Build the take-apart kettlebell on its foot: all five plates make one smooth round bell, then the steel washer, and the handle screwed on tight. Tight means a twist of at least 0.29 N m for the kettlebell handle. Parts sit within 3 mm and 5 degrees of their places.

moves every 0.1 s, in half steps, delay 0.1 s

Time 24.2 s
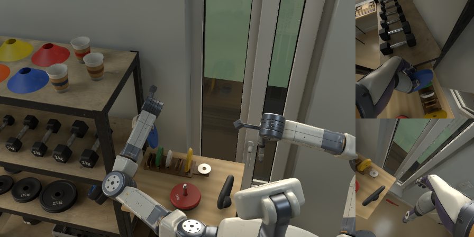C542 R569757491500600500526500597096t515488623i521606624m504606625r487607622l472604602e641732450 L465792556540587530592464483005t516465624i521444625m504445625r488447621l473448609e441780469

L526476437495490457500t502458476i498525488m501513493r501506497
L530490429497492458500
L533504426497492458500
L533514424499492458500
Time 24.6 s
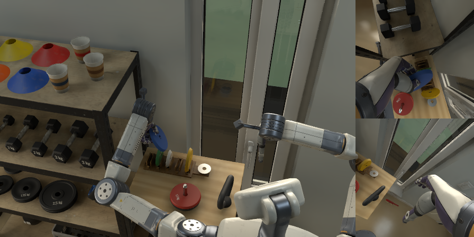C542 R569757491500600500526500597096t515488623i521606624m504606625r487607622l472604602e641732450 L471790544560573531579440489005t516465624i521444626m503445625r488447621l473448608e434782460

L534524422499492456500
L535532418499492456500
L537536419499494456500
L536540421499494456500e461382375
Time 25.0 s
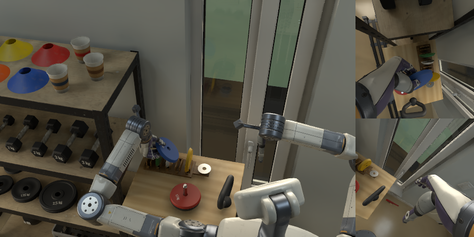C542 R569757491500600500526500597096t515488623i521606624m504606625r487607622l472604602e641732450 L479796529576554535560420493005t515465624i521444626m503445625r488446621l473448608e422772439

L535546425502492455500
L532550428502492455500
L529554431504492455500
L526554437504492455500
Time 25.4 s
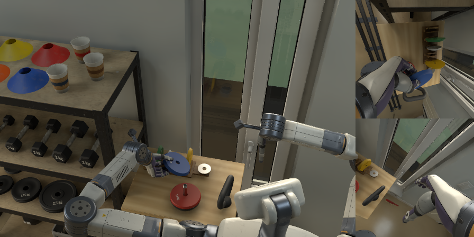C542 R569757491500600500526500597096t515488623i521606624m504606625r487607622l472604602e641732450 L486805515587530539535407494005t515465624i521444626m503445625r488446621l473448608e420755420

L521552446506492456500
L519548453506492456500
L516544463508492457500
L514540471507492458500
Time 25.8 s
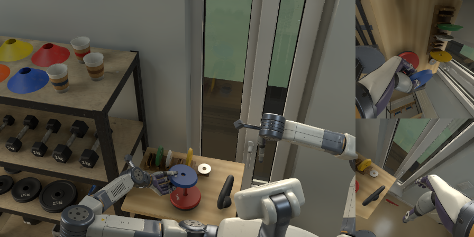C542 R569757491500600500526500597096t515488623i521606624m504606625r487607622l472604602e641732450 L491814506589503545508401491005t515465624i521444626m503445625r488446621l473448608e419756412

L509528482508494465500e493556481
L505516491505496474500e495554486
L503504497
L505500497500500494500t501459476i498525487m502514492r501506498
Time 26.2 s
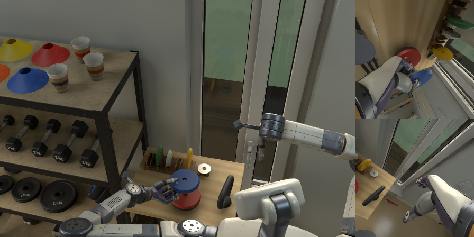C542 R569757491500600500526500597096t515488623i521606624m504606625r487607622l472604602e641732450 L491819504587486547491401487005t515465624i521444626m503445625r488446621l473448608e418765409

hold
L502496499501500496500
Li498523488m497513493r501507497
hold
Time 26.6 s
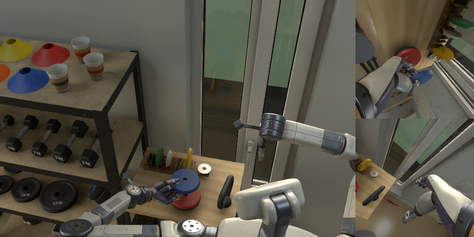C542 R569757491500600500526500597096t515488623i521606624m504606625r487607622l472604602e641732450 L492819504587485548490401487006t515465624i521445625m508444625r488446622l473448609e418766409

hold
L502500499498502501500
L502506499493500504500t503458476m500514493l502501500
L502512501490500506500e501498513
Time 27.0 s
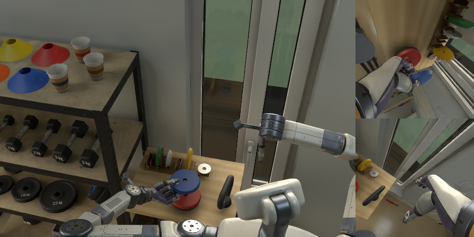C542 R569757491500600500526500597096t515488623i521606624m504606625r487607622l472604602e641732450 L492820504587487547492401489006t514465624i521444625m506444625r488446621l473448609e418765410

L501512502492500506500e501502513
L502510501495500505500e501504511
L502510499e500504506
L502510499
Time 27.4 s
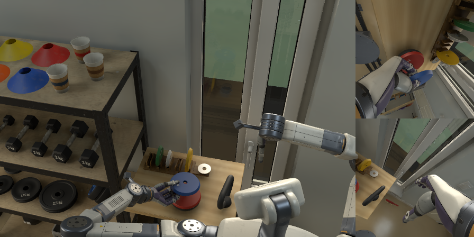C542 R569757491500600500526500597096t515488623i521606624m504606625r487607622l472604602e641732450 L492823505588493548496400494006t514465624i521444625m507444625r488446622l474448609e418765412

L501510498
L501514498
L499516498499500502500t501467485i499518492m498512494r500505498
L495508495493500511500t500488496i499506498m499504498r500502499
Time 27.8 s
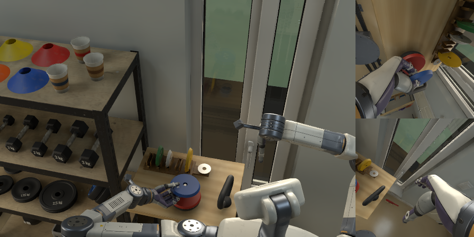C542 R569757491500600500526500597096t515488623i521606624m504606625r487607622l472604602e641732450 L492827504588494548496400494006t515466624i523445625m507444625r488445622l474447609e418766413

L490494491484500521500t500501500i499499500m500499500r500499500l500499500
L487488488478498527500t500502499i496496500m501497500r500497500l500497500
L485492486477498531500t500505500i498496500m501496500r500496500l500496500
L488506491479498532500t500510500i499490499m500489499r500492499l500486500
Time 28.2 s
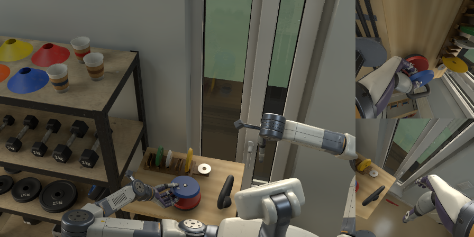C542 R569757491500600500526500597096t515488623i521606624m504606625r487607622l472604602e641732450 L490827503586515548513401506013t514468624i522440625m507441625r488442622l474443610e419758415

L491518495478500533500t501507500i499489499m499488499r501491499l500487500
L494526498480500534500t501504500i499491499m497490499r501490499l500490499
L495526496481500532500i499496500m497497500r500493499l499495500
L491518495488500520500t500499500m498502500l499498500
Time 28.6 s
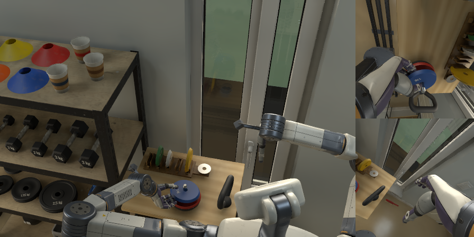C542 R569757491500600500526500597096t515488623i521606624m504606625r487607622l472604602e641732450 L488832502580540544535408519032t515475624i521428625m505428625r488428622l474431609e419757421

L487508494495500509500i500502500m499504500
L486506492i500503500m499504500r500502499
L486504492t500501500i500499500m500501500r500504500l500501500
L486504490t501491499i500504500m500503499r500506501
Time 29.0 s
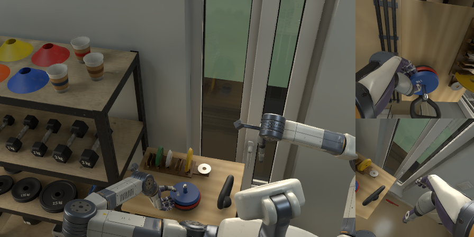C542 R569757491500600500526500597096t515488623i521606624m504606625r487607622l472604602e641732450 L485834501578544544539410521031t515474624i521428625m503428626r488428621l473430609e419756420

L486500492t502480495i500509498m501507498
L482498489i500510498
L478494488t501485495i500509498m500506499
L484496491t498514504i500498502m500500501
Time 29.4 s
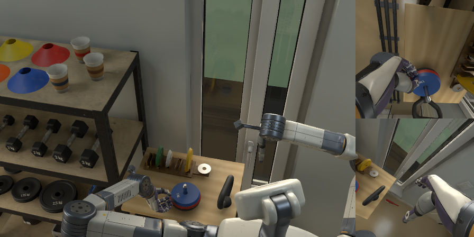C542 R569757491500600500526500597096t515488623i521606624m504606625r487607622l472604602e641732450 L482834499578544544539410521004t517455619i521438623m504435624r488433622l473431609e420754417

L493498496t498518505
hold
hold
hold
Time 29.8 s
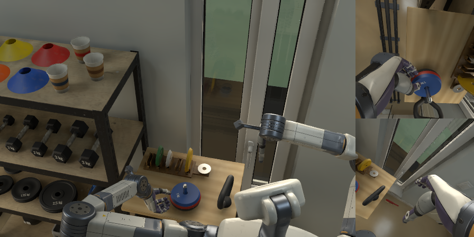C542 R569757491500600500526500597096t515488623i521606624m504606625r487607622l472604602e641732450 L481833498578544544539410521024t515473624i521434626m504434625r488433622l473431609e420753416

hold
L500502500
L499502502
hold
hold
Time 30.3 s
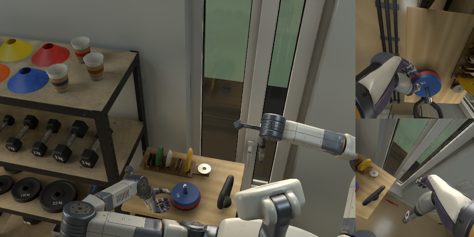C542 R569757491500600500526500597096t515488623i521606624m504606625r487607622l472604602e641732450 L481834498579544544539410521024t515473624i521434626m504434625r488433622l473431609e420753417

hold
L498492501502502509500l499501500
L498482506502508517500
L502470515503512526500
L509464527506514533500t500499500
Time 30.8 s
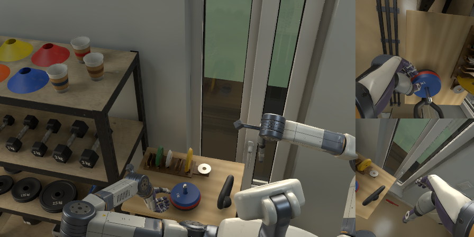C542 R569757491500600500526500597096t515488623i521606624m504606625r487607622l472604602e641732450 L481832499577549541546413519024t515473624i521434626m504434625r488433622l472431609e420753418

L517460544506516537500
L526458557506516537500
L533458569507516535500
L539460579507516535500
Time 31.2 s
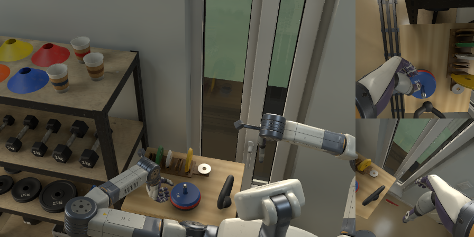C542 R569757491500600500526500597096t515488623i521606624m504606625r487607622l472604602e641732450 L484824507567565536567426509023t515472624i521434626m504434625r488433622l472431609e420764430

L543462584506514537500
L546466589506514537500e572616640
L550468590506514537500
L552470589506516537500
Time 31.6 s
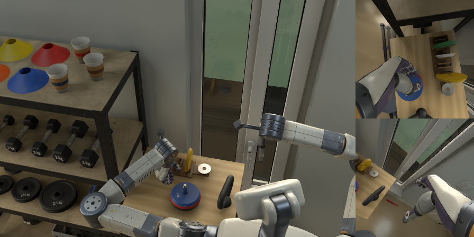C542 R569757491500600500526500597096t515488623i521606624m504606625r487607622l472604602e641732450 L491818524553579533583445499023t515472624i521434626m504434625r488433622l472431609e432787456

L553476585506516537500
L550482582506516537500e587502592
L546490575506516537500e575482574
L540494567506516537500e568476562
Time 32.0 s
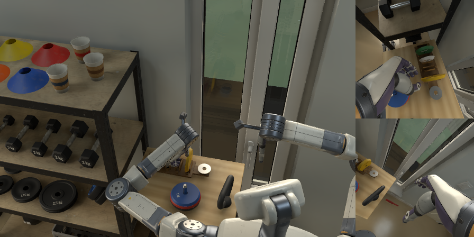C542 R569757491500600500526500597096t515488623i521606624m504606625r487607622l472604602e641732450 L500813540535588531594467488023t515472624i521434626m504434625r488433622l472431609e449789475

L535502553506516537500
L528510541506516537500
L520514526506514531500
L510516515506512524500
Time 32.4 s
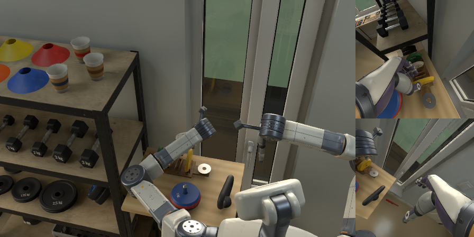C542 R569757491500600500526500597096t515488623i521606624m504606625r487607622l472604602e641732450 L506814550516594532597491477023t515472624i521434626m504434625r488433622l472431609e459787482

L505510505
hold
L500500500499500502500
hold
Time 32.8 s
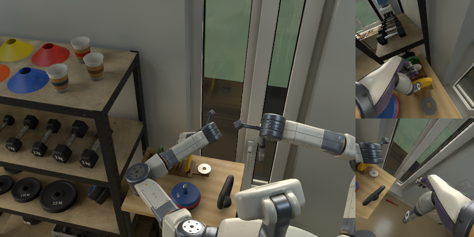C542 R569757491500600500526500597096t515488623i521606624m504606625r487607622l472604602e641732450 L507816551510594533596500473023t515472624i521434626m504434625r488433622l472431609e460787483

L500500500
L500510500
L499526498
L498540499
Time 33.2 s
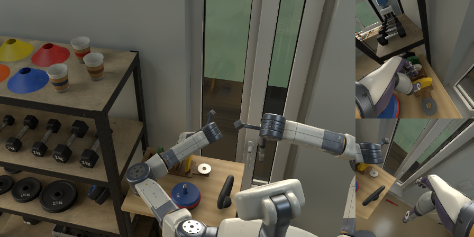C542 R569757491500600500526500597096t515488623i521606624m504606625r487607622l472604602e641732450 L507817551509594533596500473023t515472624i521434626m504434625r488433622l472431609e460788483

L498542499
L498540501
L498534501
L498532501
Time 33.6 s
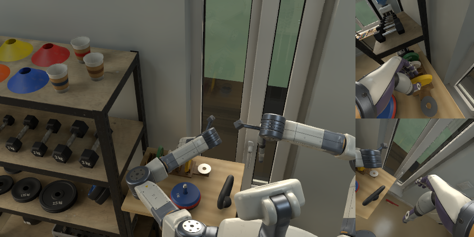C542 R569757491500600500526500597096t515488623i521606624m504606625r487607622l472604602e641732450 L506825551509594533596500473023t515472624i521434626m504434625r488433622l472431609e460792481

L498530501
L496524499
hold
hold
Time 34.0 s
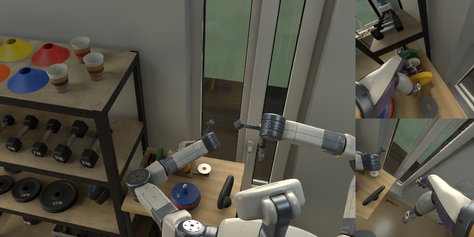C542 R569757491500600500526500597096t515488623i521606624m504606625r487607622l472604602e641732450 L506830552509594533596500473023t515472624i521434626m504434625r488433622l472431609e459794481

hold
Lt500496500i500506500m500505500r500506500l500506500
hold
Lt500496500i500507500m500505500r500506500l500506500
Lt500496500i500507500m500505500r500506500l500506500
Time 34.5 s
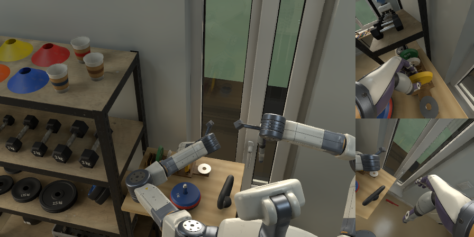C542 R569757491500600500526500597096t515488623i521606624m504606625r487607622l472604602e641732450 L506830551509594533596500473015t515469624i521439626m504438625r488438622l472437609e459794481

Li500506500m500505500r500506500l500506500
Lt500501500i500507499m500505500r500506500l500506500
Li500502499m500505500r500506500l500506500
Lt500498500i500504499m500501500r500502499l500506500
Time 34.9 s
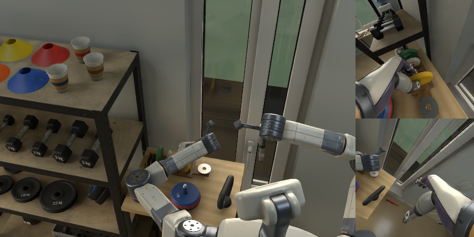C542 R569757491500600500526500597096t515488623i521606624m504606625r487607622l472604602e641732450 L505830551509594533596500473010t515469625i521444626m504443626r487444622l472443609e459793481

Lt502479493i499511496m500503498r500503498
Lt504463483i499519491m500507495r501505498l501503499
Lt507454473i498525487m500511493r501506497l502503499
Lt507456474
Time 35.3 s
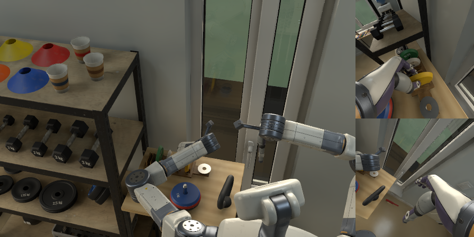C542 R569757491500600500526500597096t515488623i521606624m504606625r487607622l472604602e641732450 L505830552509594533596500472006t515466624i518446625m504445625r487445622l471446610e459793481

Lt507456475i501525487m501511495r501507497l502505498
L500500500r501506497
L499500502
L498500501m501510495
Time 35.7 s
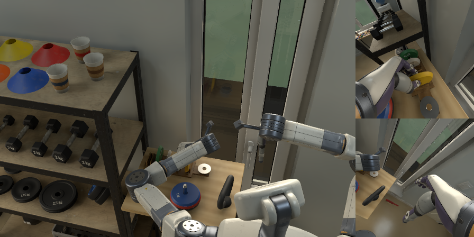C542 R569757491500600500526500597096t515488623i521606624m504606625r487607622l472604602e641732450 L505830551509594533596501472006t515466624i521446626m504445625r488445621l472447610e459793480

L498496501
L499490502
L499480502e501486504
L500470500
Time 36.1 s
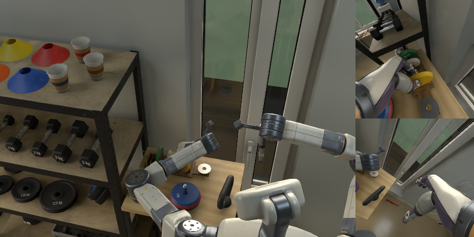C542 R569757491500600500526500597096t515488623i521606624m504606625r487607622l472604602e641732450 L505830552509594532596500472006t516466624i521446626m504445625r488445621l472447609e459793481

L500458500
L501452496
L501448498
L501444498t505456474r500504498l502503499
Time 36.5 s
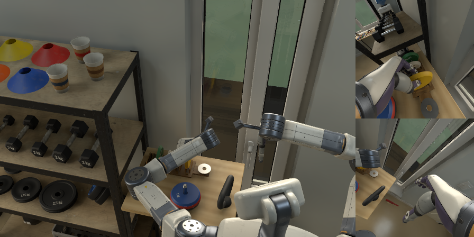C542 R569757491500600500526500597096t515488623i521606624m504606625r487607622l472604602e641732450 L505822552509594533596500472005t517465624i521445626m504445625r488447621l472449609e459790481

L501450496i498527486r500503499
L501468496
L501486496
Lt503458475i498529485l500501500
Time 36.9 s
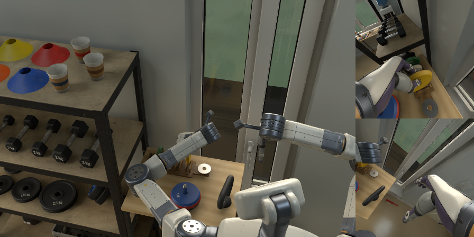C542 R569757491500600500526500597096t515488623i521606624m504606625r487607622l472604602e641732450 L505816552509594533596500473005t517465624i520444626m504445625r488447621l473449609e459788482

hold
L499494498501500498500
L499490498498498491500
L495486495497496481500
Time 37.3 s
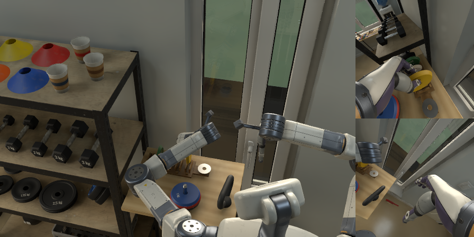C542 R569757491500600500526500597096t515488623i521606624m504606625r487607622l472604602e641732450 L505816552511594532596498473005t517465624i521444626m504445625r488447621l472449609e459788482

L492482490495492472500
L491482481493490465500e470494481
L488482474492490462500
L486482467494490461500
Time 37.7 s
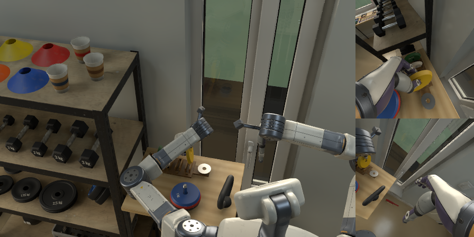C542 R569757491500600500526500597096t515488623i521606624m504606625r487607622l472604602e641732450 L504814549529591529595476479005t517465624i521444626m504445625r488447621l472449609e454788479

L484486460495490459500t502458476l501502499
L482488454495490459500
L481492449495492459500
L480494445496492462500
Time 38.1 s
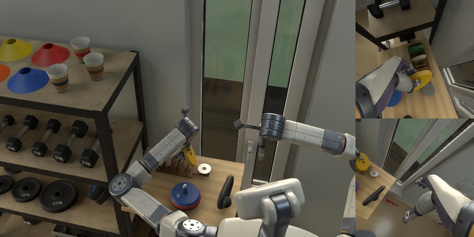C542 R569757491500600500526500597096t515488623i521606624m504606625r487607622l472604602e641732450 L502812541551581529586451487005t517465624i521444626m504445625r488447621l473449609e443789470

L480496443497492460500
L479496440498490460500
L480498438499490458500
L480500436498492460500t501458475m501511494
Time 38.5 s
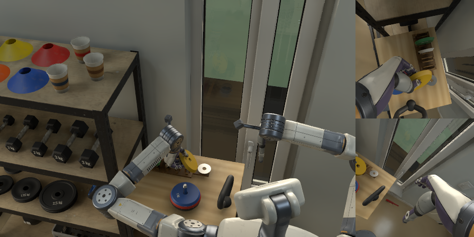C542 R569757491500600500526500597096t515488623i521606624m504606625r487607622l472604602e641732450 L499812530568566532571430493005t517465624i521444626m504445625r488446621l473449609e430785454

L480502436499492458500
L481504439499492458500
L483508439501492459500
L484510444503494459500
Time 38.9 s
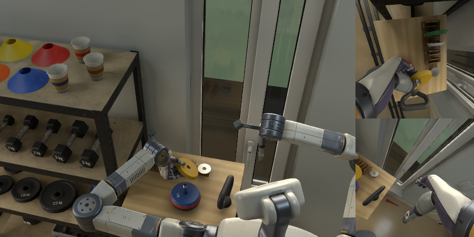C542 R569757491500600500526500597096t515488623i521606624m504606625r487607622l472604602e641732450 L496813518581545536550413497005t517465624i521444626m505445625r488446621l473449609e421767433

L483510448503492459500
L484512452503492457500
L484514458505492458500
L487516465505492458500
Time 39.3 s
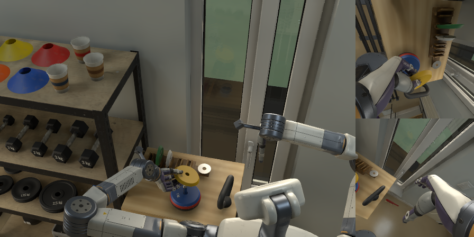C542 R569757491500600500526500597096t515488623i521606624m504606625r487607622l472604602e641732450 L494815509589521541525403496005t516465624i521444626m505445625r488446621l473449609e420754419

L489518472507490460500
L494518478506492462500t500458476
L496516484505494468500
L500510494505496474500e493544481
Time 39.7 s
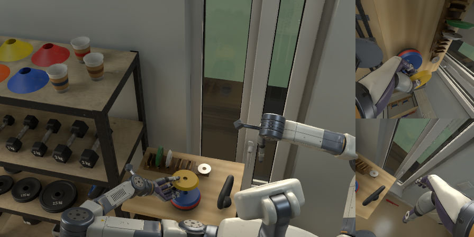C542 R569757491500600500526500597096t515488623i521606624m504606625r487607622l472604602e641732450 L492818505588497547500400493005t516465624i521444626m505445625r488446621l473449609e419758412

L501506496502498484500
L502500499
hold
hold
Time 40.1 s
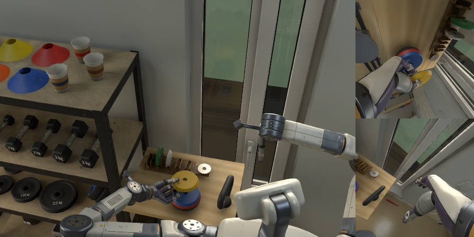C542 R569757491500600500526500597096t515488623i521606624m504606625r487607622l472604602e641732450 L492819504588491548494400492006t516465624i521444626m505445625r487446621l473449609e418762411

hold
hold
hold
L502494499
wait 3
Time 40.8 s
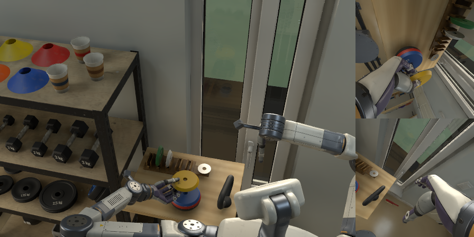C542 R569757491500600500526500597096t515488623i521606624m504606625r487607622l472604602e641732450 L492818504588491548494400493006t516465624i521444626m505445625r487446621l473449609e418762411

L501502498501500502500
L500508500500500506500
L500512500499500510500
L500512500499500510500
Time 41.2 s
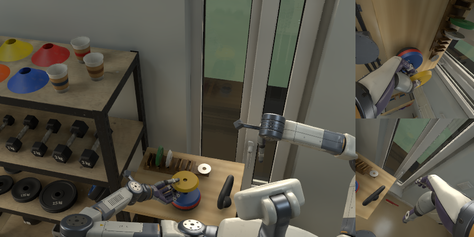C542 R569757491500600500526500597096t515488623i521606624m504606625r487607622l472604602e641732450 L492820504588494547498400493006t516465624i521444626m505445625r487446621l473449609e418761412

L501514498
L502512499499500502500
L502512501
L500510500i497529484m499510495
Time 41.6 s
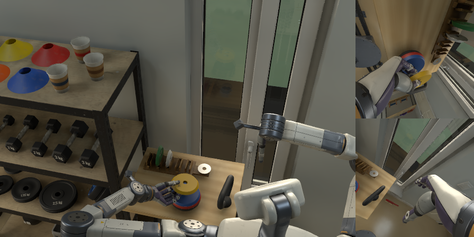C542 R569757491500600500526500597096t515488623i521606624m504606625r487607622l472604602e641732450 L492823504588499547502400493006t516465624i521444626m505445625r487446621l473449609e418760414

L500512500
L501512498499500502500t499467484i498523489m500508496r501503499l500501500
L499506498489498511500t499488496i499508497m501503499r500501500
L495496495480498521500t501501500i500499500m501499500r500499500l500499500
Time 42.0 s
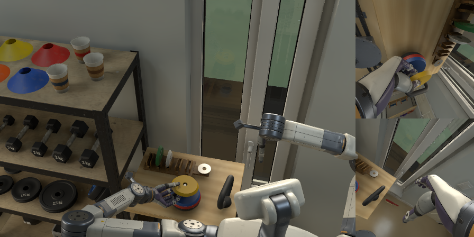C542 R569757491500600500526500597096t515488623i521606624m504606625r487607622l472604602e641732450 L492827504588501548504400494006t515466624i521445626m504445625r488446621l472449609e418760416

L493492494474496528500t501503500i501496500m501497500r500497500l501498500
L491494494473496530500t500505500i500495500m501495500r500495500l500495500
L491504494475498532500t500510500i500487499m501488500r500491500l501481499
L489514495476500533500t499507500i500488498m499489500r500490500l501480499e503496526
